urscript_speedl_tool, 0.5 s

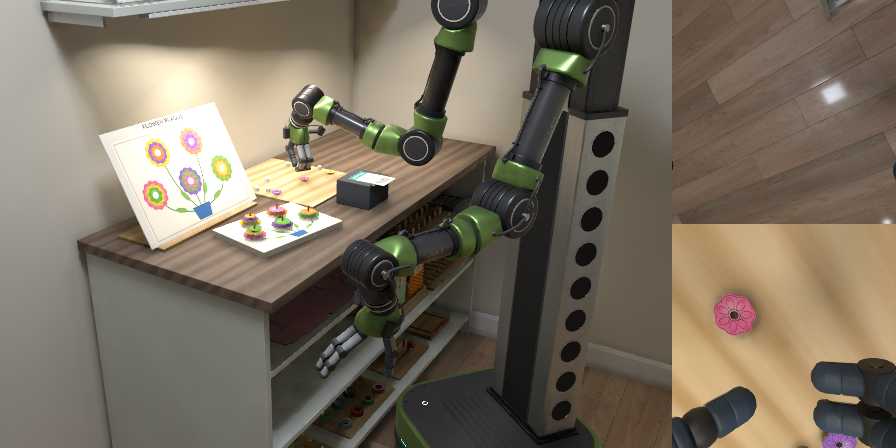R -109 676 2048, -1 100 2, 46 2 -89, 29, tips 0 -23 130, 12 22 130, -12 22 131. L 47 773 1137, -34 94 -1, 86 31 40, 126, tips 0 75 145, 12 -74 147, -12 -74 147. Base. Camera 1538, 0 39 92, 100 -1 0

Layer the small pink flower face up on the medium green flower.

speedl(in_tool([0.044, -0.040, 0.045, -0.01, 0.01, 0.07]), a=5) # right
rq_move(197) # right
set_thumb([0.000, 0.000, 0.000]) # right
set_index([0.000, 0.000, 0.000]) # right
set_middle([0.000, 0.000, 0.000]) # right
speedl(in_tool([0.001, 0.000, 0.000, 0.00, 0.00, 0.00]), a=5) # left
rq_move(0) # left
set_thumb([0.000, 0.000, 0.000]) # left
set_index([0.000, 0.000, 0.000]) # left
set_middle([0.000, 0.000, 0.000]) # left
set_base([0.000, 0.000, 0.000])
